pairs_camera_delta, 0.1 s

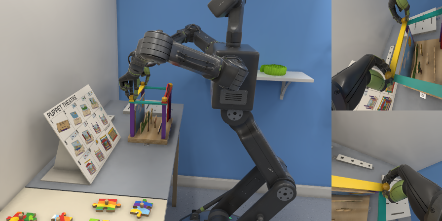R -126 -151 1628, -3 95 32, -88 -18 43, 16, tips 10 31 124, 24 59 125, 6 65 125, -10 41 57, -21 40 52. L -155 -65 1376, -2 94 34, 57 29 -77, 17, tips 20 -31 124, 24 -64 125, 6 -63 124, -10 -40 57, -22 -41 52. Base. Camera 1413, 2 -95 -32

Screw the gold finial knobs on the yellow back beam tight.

R: position x=+0 y=+0 z=+2 rotation rx=+0.0 ry=+1.5 rz=+0.4 grip=-15 thumb thumb_x=+10 thumb_y=+25 thumb_z=-9 index index_x=-3 index_y=-9 index_z=-4 middle middle_x=+0 middle_y=-14 middle_z=-6 ring ring_x=-1 ring_y=+1 ring_z=-1 little little_x=+0 little_y=+0 little_z=+0 | L: position x=+1 y=+2 z=+1 rotation rx=-0.5 ry=+1.0 rz=+0.3 grip=-15 thumb thumb_x=-6 thumb_y=-24 thumb_z=-9 index index_x=-2 index_y=+13 index_z=-4 middle middle_x=-1 middle_y=+10 middle_z=-5 ring ring_x=+0 ring_y=+0 ring_z=+0 little little_x=+0 little_y=+0 little_z=+0 | base forward=+0 left=+0 turn_left=+0.0
